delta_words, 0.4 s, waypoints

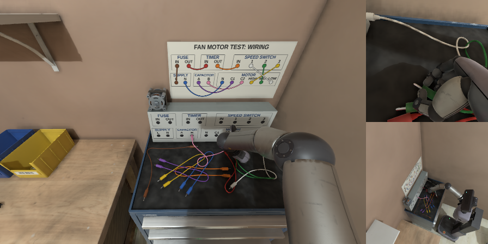R 282 561 445, 14 83 54, 83 20 -53, 2, tips 15 28 90, 15 49 92, 6 37 56, -8 35 50. Base. Head 6 38. Camera 1530, 0 61 79, 100 0 0

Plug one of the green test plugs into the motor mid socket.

R right 13 away 6 tipnear 1 cw 1 tipright 1 close 2t500503499i500497499m500500500r500500500 E500500
